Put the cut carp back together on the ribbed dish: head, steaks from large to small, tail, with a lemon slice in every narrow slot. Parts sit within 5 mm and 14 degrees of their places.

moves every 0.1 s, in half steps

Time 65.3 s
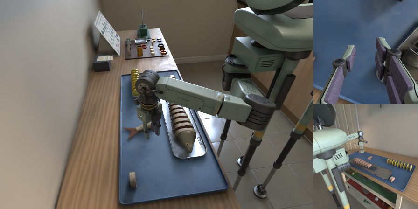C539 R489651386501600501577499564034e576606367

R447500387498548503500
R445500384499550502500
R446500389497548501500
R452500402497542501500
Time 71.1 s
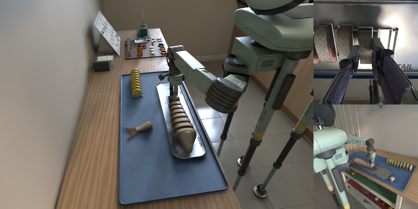C539 R520660464500600500487500599018e552598379

hold
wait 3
R500498500
hold
R500498500
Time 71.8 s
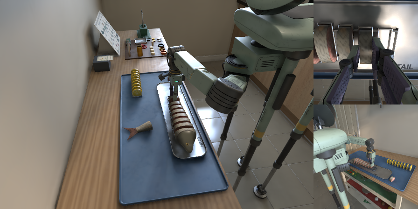C539 R520660464500600500487500599018e553598379

hold
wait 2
R500504500
R500508500
R500510500
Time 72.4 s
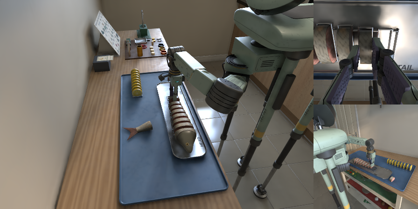C539 R520661464500600500487500599018e553598379

R500510500
R500510500
R500510500
R500510500
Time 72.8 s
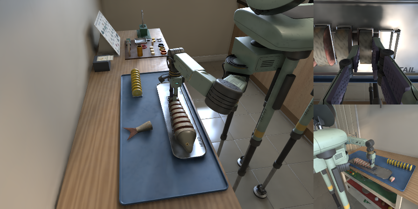C539 R520663464500600500487500599018e552599379

R500508500
hold
hold
hold
R500500500500500500510
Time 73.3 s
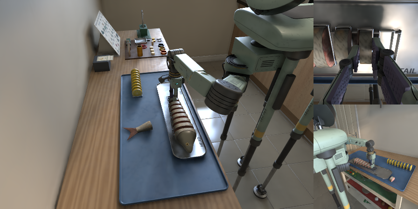C539 R520664464500600500487500599018e552599379

R500500500500500500505
hold
hold
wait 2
R500488500
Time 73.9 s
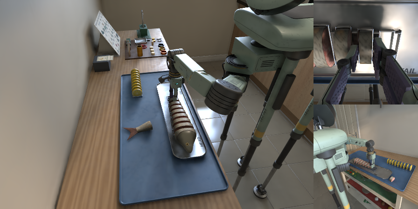C539 R520664464500600500487500599024e552599379

R500474500
R501454510e493494507
R499442525e469506516
R497452554500504500500e441500539
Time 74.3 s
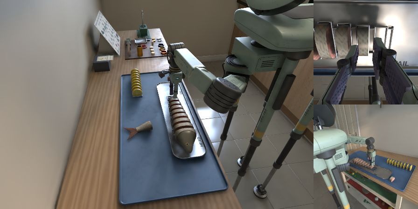C539 R520655466500600500487500599024e550599380

R495474584500506500510e419488563
R495488607500508500500e396498588
R493494621501508498500e395498602
R494498623501508498500e404500610
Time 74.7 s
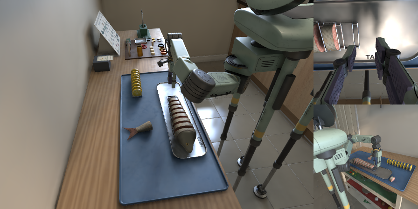C539 R519651486500600500492500600034e531598396

R493496625500508500500e410510616
R494496623502508501500e425508621
R493498625502508501500e441498621
R496498613502506501500
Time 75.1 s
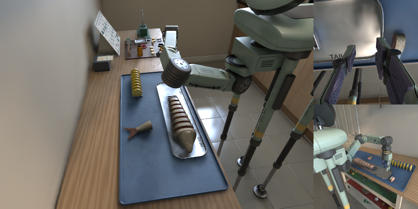C539 R518651508500600499497501600034e515598422

R496498594502506501500
R496498568
R495498542502502501500
R497498520502502501500
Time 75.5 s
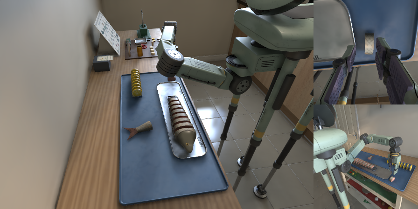C539 R517651525500600499500501600034e511596437

hold
hold
hold
R503508499
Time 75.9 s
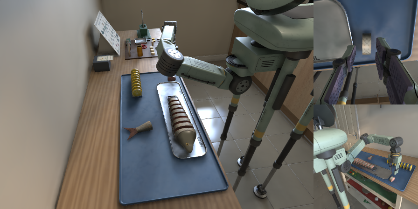C539 R517650527500600500501500600034e511596437

R506518501
R513534501
R518546502500502500500
R515552502
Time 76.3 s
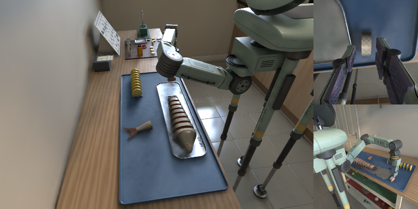C539 R519657527500600500501500600034e510598437

R511550502
R506540501
R504526500500500500481
R500514500
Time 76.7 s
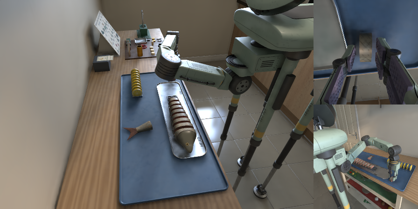C539 R521664527500600500502500600034e509601438

hold
R500502500
hold
hold
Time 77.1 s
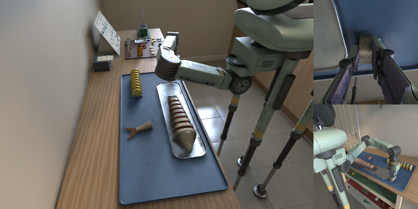C539 R521666527500600500502500600019e509601438

hold
R500500500500500500495
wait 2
R500488500
R499472497
R499450490e507486488
